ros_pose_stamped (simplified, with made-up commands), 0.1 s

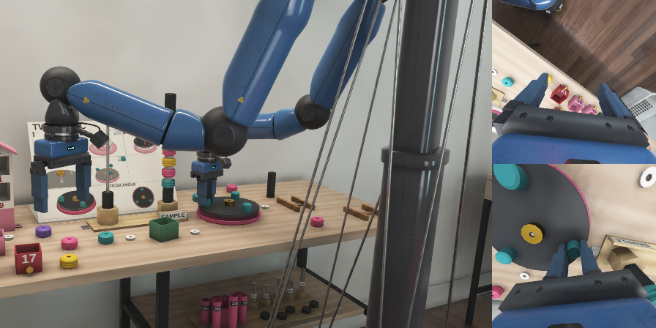R 518 -153 812, 0 0 -100, 14 99 0, 26. L 449 454 958, 0 0 -100, 0 100 0, 94. Base. Camera -376 1167 1273, 49 -85 -21, -86 -51 6
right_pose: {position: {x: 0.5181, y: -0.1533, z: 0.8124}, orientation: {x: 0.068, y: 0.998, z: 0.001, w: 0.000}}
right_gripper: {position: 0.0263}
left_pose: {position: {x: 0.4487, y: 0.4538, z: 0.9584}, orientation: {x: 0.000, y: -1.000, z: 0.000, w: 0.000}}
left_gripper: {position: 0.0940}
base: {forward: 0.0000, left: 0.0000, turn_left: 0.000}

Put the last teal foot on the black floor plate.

right_pose: {position: {x: 0.5183, y: -0.1536, z: 0.8110}, orientation: {x: 0.068, y: 0.998, z: 0.001, w: 0.000}}
right_gripper: {position: 0.0413}
left_pose: {position: {x: 0.4489, y: 0.4537, z: 0.9583}, orientation: {x: 0.000, y: -1.000, z: 0.000, w: 0.000}}
